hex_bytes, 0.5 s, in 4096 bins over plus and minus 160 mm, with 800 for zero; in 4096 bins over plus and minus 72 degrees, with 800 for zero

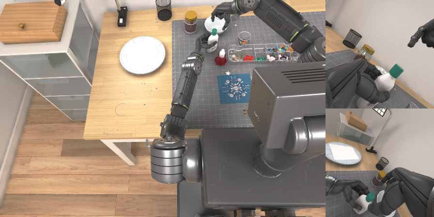R 171 735 733, -15 99 -3, -65 -8 76, 32, tips 13 8 104, 13 70 105, 5 36 59, -8 34 52, -18 33 47. L 157 849 749, 86 17 48, 48 0 -88, 30, tips 13 -17 105, 18 -60 106, 4 -58 105, -10 -59 102, -23 -59 92. Camera 1706, -8 90 42, 100 9 0

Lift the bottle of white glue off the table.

8B05E06B673195399D9598008008008008008008007F980D8017F681D7FF8067FD8038047FF800800800E468017C37F78008447F68008287FA7FF82680380084D800
